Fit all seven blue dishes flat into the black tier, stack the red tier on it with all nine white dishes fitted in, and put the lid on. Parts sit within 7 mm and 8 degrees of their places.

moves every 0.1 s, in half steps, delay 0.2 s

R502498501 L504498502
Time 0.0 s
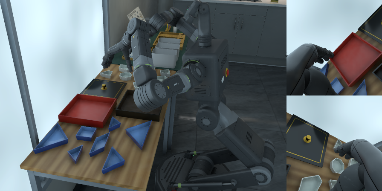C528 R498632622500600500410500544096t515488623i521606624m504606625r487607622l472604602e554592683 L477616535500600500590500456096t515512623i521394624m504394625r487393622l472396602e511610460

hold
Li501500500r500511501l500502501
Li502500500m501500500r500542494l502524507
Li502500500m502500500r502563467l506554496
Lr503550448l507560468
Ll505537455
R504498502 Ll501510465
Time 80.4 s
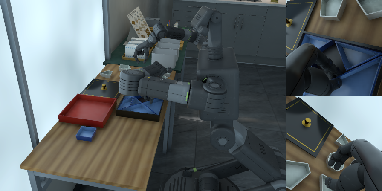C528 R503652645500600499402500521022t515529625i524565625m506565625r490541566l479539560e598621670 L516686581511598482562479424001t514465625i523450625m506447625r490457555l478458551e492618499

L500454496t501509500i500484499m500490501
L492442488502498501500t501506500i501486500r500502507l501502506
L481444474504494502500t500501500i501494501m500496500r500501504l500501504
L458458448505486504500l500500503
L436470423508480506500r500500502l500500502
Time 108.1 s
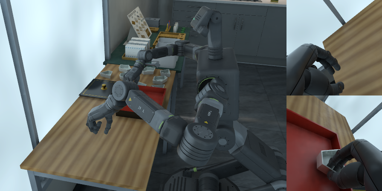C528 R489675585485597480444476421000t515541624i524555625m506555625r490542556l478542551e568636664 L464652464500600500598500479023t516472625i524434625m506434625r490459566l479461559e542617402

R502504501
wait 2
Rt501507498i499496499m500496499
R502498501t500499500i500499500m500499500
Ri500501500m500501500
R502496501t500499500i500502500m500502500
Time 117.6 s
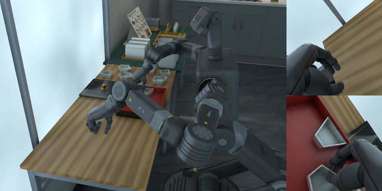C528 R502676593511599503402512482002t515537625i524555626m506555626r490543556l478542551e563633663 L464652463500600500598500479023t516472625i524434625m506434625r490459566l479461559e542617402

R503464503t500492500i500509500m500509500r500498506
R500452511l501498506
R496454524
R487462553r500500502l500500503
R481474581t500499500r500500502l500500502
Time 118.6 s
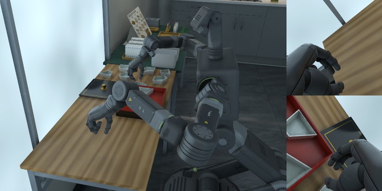C528 R496665613512599502402512482022t515528625i524565626m507565626r490540565l478539559e573627667 L464652464500600500598500479023t516472625i524434625m506434625r490459566l479461559e542617402

R485562557
R489558550
R492546536
R497524521
hold
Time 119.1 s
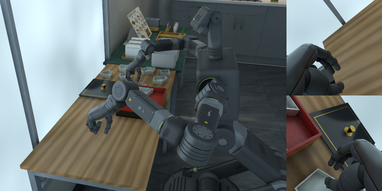C528 R493678628512599502402512482022t515528625i524565626m507565626r490540566l479539559e580630668 L464652464500600500598500479023t516472625i524434625m506434625r490459566l479461559e542617402

R502498501
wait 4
R501496498
hold
hold
hold
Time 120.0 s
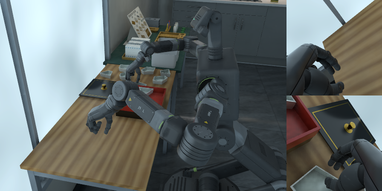C528 R492680629512599502402512482022t515528625i524565626m507565626r490540566l479539559e581631668 L464652464500600500598500479023t516472625i524434625m506434625r490459566l479461559e542617402

R501510498t500503500i500497500m500496500
R501524498t500506500i500494500m500494500
R503532499m500494500e498502499
R502530501t500505500i499494500m500494500
R502522501t500505500i499494500m500494500
R502516501t500505500i500494500m500494500
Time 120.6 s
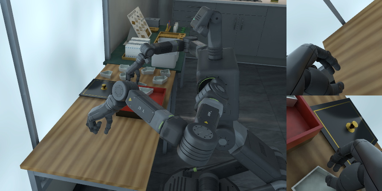C528 R492684629512599502402512482012t515533625i524560626m507560626r490540566l479539559e580631668 L464652464500600500598500479023t516472625i524434625m506434625r490459566l479461559e542617402

R503508499t500505500i500494500m500494500
Rt500505499i500495499m500496499
Rt500505498i499497499m499497498
R502500501t501512495i499496497m499495496r500500498l500500498
Rt502518493i498493496m499492495r500500497
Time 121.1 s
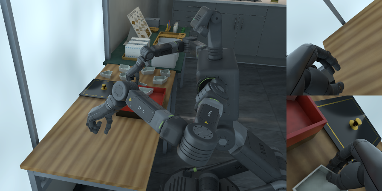C528 R492687629511599502402512482000t515538625i524553626m507553626r490540566l479539559e580632668 L464652464500600500598500479023t516472625i524434625m506434625r490459566l479461559e542617402

Rl501500497
Ri498492497r500500497
R502488496r500500497l501501498
R503470493l500500498
R505444480r500500497l500500498
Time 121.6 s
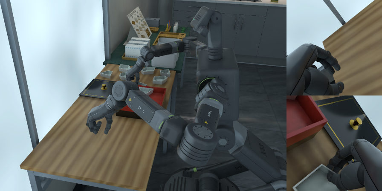C528 R492687629512599502402512482000t515540624i524553625m506552625r490540562l479539556e580632668 L464652464500600500598500479023t516472625i524434625m506434625r490459566l479461559e542617402

R509420467
R512404455r500501497l500501498
R512398448501500498500
R515412443
R517438433499500497500r500501499l500501498e460480491
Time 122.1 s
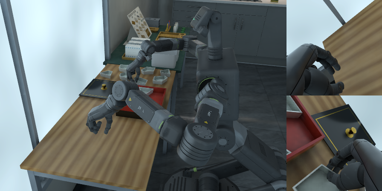C528 R493674623511599502402512482000t515540624i524553625m506552625r490541559l479540553e579629668 L464652464500600500598500479023t516472625i524434625m506434625r490459566l479461559e542617402

R519464419e455486488
R523480401499500497500e440490482
R525488391r500501499
R528494385502500496500
R528498385
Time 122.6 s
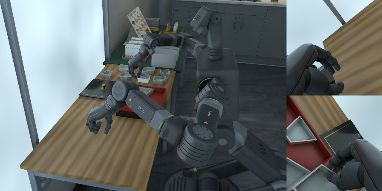C528 R497661606513599502402513482000t515540624i524553625m506552625r490542557l478542551e569625665 L464652464500600500598500479023t516472625i524434625m506434625r490459566l479461559e542617402

R528502385
R527506387499500497500
R528508385e406494431
R527510387499500497500
R527512391
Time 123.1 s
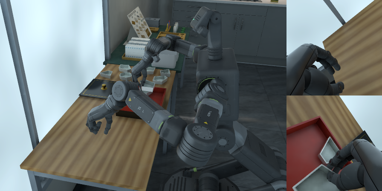C528 R503661579514599503403515482000t515540624i524553625m506552625r490543556l478542551e548625655 L464652463500600500598500479023t516472625i524434625m506434625r490459566l479461559e542617402

R523514405
R518512425
R514508454
R507502479
R504498495
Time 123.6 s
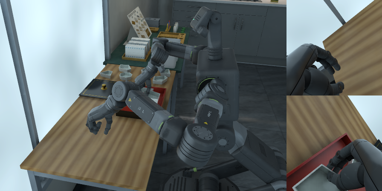C528 R508664555516599503403516482000t515540624i524553625m506552625r490543556l478542551e529625637 L464652463500600500598500479023t516472625i524434625m506434625r490459566l479461559e542617402

hold
R502498501501500498500
R502498501
hold
hold
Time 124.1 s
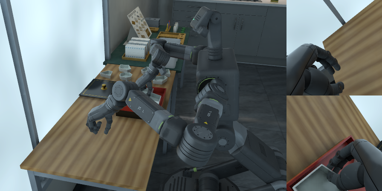C528 R509665552516599503403516482000t515540624i524553625m506552625r490543556l478542551e527625634 L464652463500600500598500479023t516472625i524434625m506434625r490459566l479461559e542617402

R502504501499498502500
R502514501499496502500
R502526501
R502532501500498500500
R502534501
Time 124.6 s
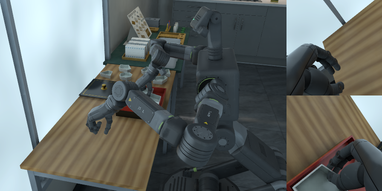C528 R509666552516599503403516481000t515540624i524553625m506552625r490543556l478542551e527626634 L464652463500600500598500479023t516472625i524434625m506434625r490459566l479461559e542617402

R502532501
R504526502
R504520502
R502514501
R502510501
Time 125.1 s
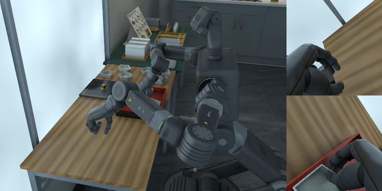C528 R509674552516599503403516480000t515540624i524553625m506552625r490543556l478542551e528631635 L464652463500600500598500479023t516472625i524434625m506434625r490459566l479461559e542617402

R502506501
hold
hold
Rt501512496i498494498m499495498
R502496501t500504498i499498499m500498499
Rt500499500i500501500m500501500
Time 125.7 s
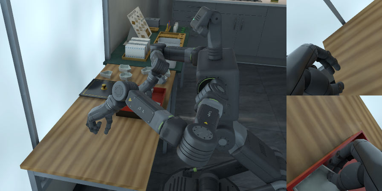C528 R509676552516599503403516480000t515539624i524553625m506552625r490543556l478542551e528633635 L464652463500600500598500479023t516472625i524434625m506434625r490459566l479461559e542617402

R502494501t500499500m500501500e498490499
Rt500499500i500502500m500502500
R502490501t500498500i500503500m500502500
R503476503t500495500i500506500m500507500r500499501l500499501
R500456504t500493500i500508500m500509500r500497503
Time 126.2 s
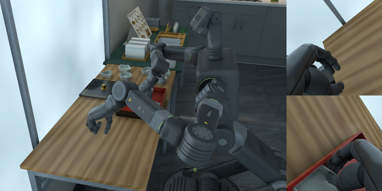C528 R509676552516599503403516480003t515537624i524555625m506555625r490543556l478542551e528631635 L464652463500600500598500479023t516472625i524434625m506434625r490459566l479461559e542617402

R494448517501500503500r500498506l500499504
R487452534500502504500i500504500
R474464567499504506500r500500503l501499506
R462476595497506507500r500500502
R454486613499508508500r500500502l501499504
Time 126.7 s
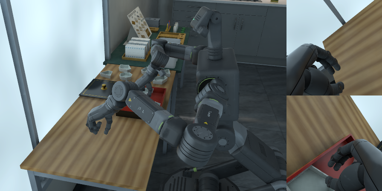C528 R507667556514599503403514481018t515530624i524563625m506564625r490540562l478540555e529627637 L464652463500600500598500479023t516472625i524434625m506434625r490459566l479461559e542617402

R451490614498508510500r500500502l500500502e584498575
R452490612500508511500r500500502
R453490610498508510500r500500502
R452492612498508510500
R451494614500508511500
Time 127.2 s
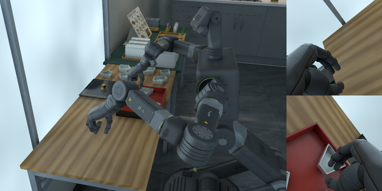C528 R496664581507600501401507487019t515530624i524564625m506564625r490540565l478539559e547626654 L464652463500600500598500479023t516472625i524434625m506434625r490459566l479461559e542617402

R451494614500510511500
R452496612500510511500
R452498612500508511500
R454504613500508511500e542498514
R454510613500508511500e536500512
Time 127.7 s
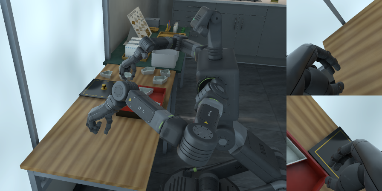C528 R483663607499600500400499494019t515530624i524564625m506564625r490540566l478539559e563627663 L464652463500600500598500479023t516472625i524434625m506434625r490459566l479461559e542617402

R452516612500508511500e529504509
R453526608500508511500e519510506
R453528608500508511500
R453530608502508510500
R453528608501508512500
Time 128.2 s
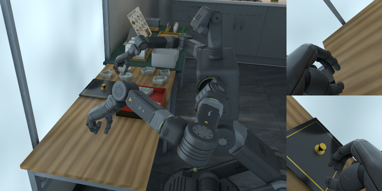C528 R471667633492600499400492500019t515530624i524564625m506564625r490540566l478539559e571628666 L464652464500600500598500479023t516472625i524434625m506434625r490459566l479461559e542617402

R454532607501508512500
R455534605500508511500
R453534604502508510500
R456532598502508510500
R464526580501508507500
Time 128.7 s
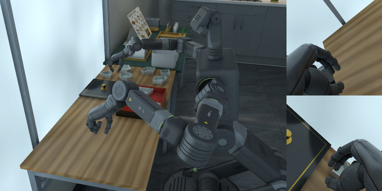C528 R460675659484599500401484506019t515530624i524564625m506564625r490540566l478539560e570632665 L464652464500600500598500479023t516472625i524434625m506434625r490459566l479461559e542617402

R474520558501506507500e474508488
R486510531
hold
hold
hold
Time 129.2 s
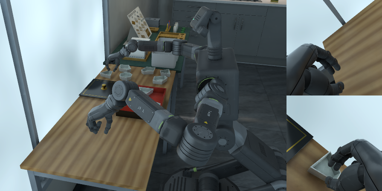C528 R453680674480598502403479510019t515530624i524564625m506564625r490540566l478539559e564635663 L464652464500600500598500479023t516472625i524434625m506434625r490459566l479461559e542617402

hold
R500510500t500505500i500496500m500495500
R500522500
R501532498i500495500m500495500
R503530499t500504500i500495500m500495500
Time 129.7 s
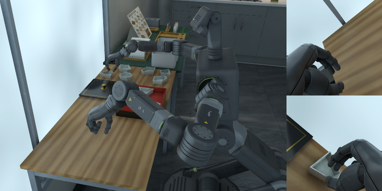C528 R453681674479598502403479510015t515532624i524562625m506561626r490540566l478539559e564635663 L464652464500600500598500479023t516472625i524434625m506434625r490459566l479461559e542617402

R503522499t500504500i500495500m500495500
R503514499t500504500i500495500m500494500
R501506498t500504500i500495500m500495500
Rt500504500i500495500m500499500
Rt500503499i499499499m500498498
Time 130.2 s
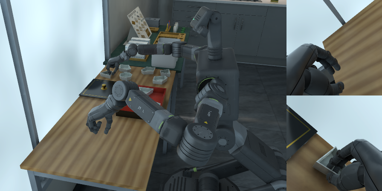C528 R453687674479598502403479510001t515538624i524555626m506554626r490540566l478539559e563637662 L464652464500600500598500479023t516472625i524434625m506434625r490459566l479461559e542617402

Rt501509497i499497498m500495497r500501498l500500498
R502500501t502514494i498495497m499493496r500500497l501500497
hold
Ri499493497m499492496r500500497l501501497
R504488495499498502500r500500497
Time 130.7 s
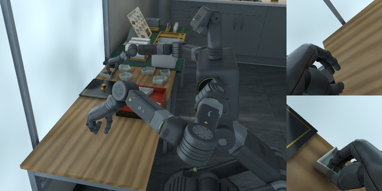C528 R453688674479598502403479510000t515540624i523554625m506553625r490540564l479539557e563638662 L464652464500600500598500479023t516472625i524434625m506434625r490459566l479461559e542617402

R510470487499494502500l500500498
R523450473499484502500i498494498m499493497r500500497l500500498
R537438453499474502500
R550436437499464502500r500501497l500501498
R554442428499460502500
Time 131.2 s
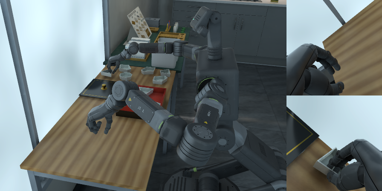C528 R455682671478598501402478504000t515540624i524553625m506552625r491540559l479540554e566636663 L464652464500600500598500479023t516472625i524434625m506434625r490459566l479461559e542617402

R558448425499458502500
R558458425499458502500t501513496r499501499l500501499
R558462425498458504500e539484511
R556464424498458504500
R556464424497458503500t501513495i499493497r500501499l500500499
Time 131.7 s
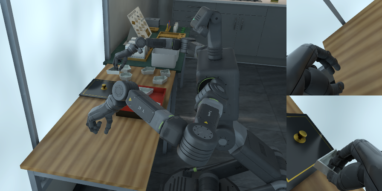C528 R467670654477597494407477473000t515540624i523553625m506552625r490541557l478541552e577633667 L464652464500600500598500479023t516472625i524434625m506434625r490459566l479461559e542617402

R556464424497456501500
R558466425497456501500
R558468425497456501500
R558472425497458501500
R556480424497458503500
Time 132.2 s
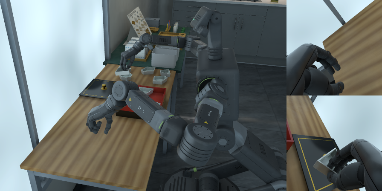C528 R480662636479597486421474444000t515540624i524553625m506552625r490542556l478542551e584630669 L464652464500600500598500479023t516472625i524434625m506434625r490459566l479461559e542617402

R556490424497458503500
R556498424497458501500
R555500426497458501500
R555504426496458500500
R555506426496456500500e492506499
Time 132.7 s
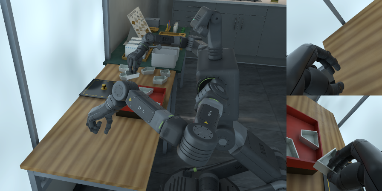C528 R493659618483596478445472421000t515540624i524553625m506552625r490542556l478542551e586630669 L464652464500600500598500479023t516472625i524434625m506434625r490459566l479461559e542617402

R556506424496458500500e484504497
R554506424497458501500
R555508426497458501500
R553508425497458501500
R555510426496458500500
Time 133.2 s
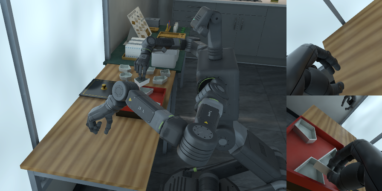C528 R506661600492595471475470408000t515540624i524553625m506552625r490542556l478542551e584632668 L464652464500600500598500479023t516472625i524434625m506434625r490459566l479461559e542617402

R555510426496458498500
R554510428496460498500
R546510437498466499500
R536508448497472501500
R526504468498480499500e475506491
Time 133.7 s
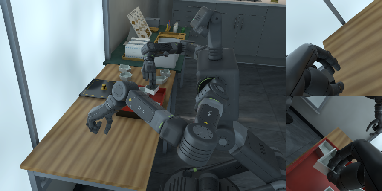C528 R519664583502595468506468406000t515540624i524553625m506552625r490542556l478542551e576636666 L464652464500600500598500479023t516472625i524434625m506434625r490459566l479461559e542617402

R514500484498490499500
hold
hold
hold
hold
hold
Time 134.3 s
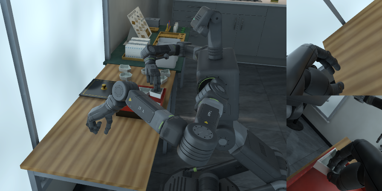C528 R523665577506594467517467407000t515540624i524553625m506552625r490542556l478542551e570638664 L464652463500600500598500479023t516472625i524434625m506434625r490459566l479461559e542617402

R502500501
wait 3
R504506502503498503500
R504514500506496507500
R504526500
R503532499503498503500
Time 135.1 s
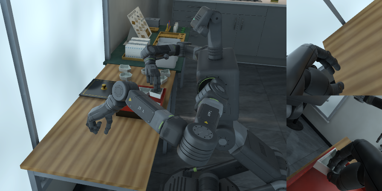C528 R523665577506594468517467407000t515540624i524553625m506552625r490542556l478542551e571638664 L464652463500600500598500479023t516472625i524434625m506434625r490459566l479461559e542617402

R502534501
R502532501
R502526501
R502522501
R502514501
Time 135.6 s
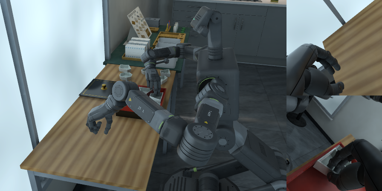C528 R523673577503595470519470407000t515540624i524553625m506552625r490542556l478542551e571641664 L464652463500600500598500479023t516472625i524434625m506434625r490459566l479461559e542617402

R502510501i498492497r500501500
hold
hold
hold
Rt500507498i499496499m500496499
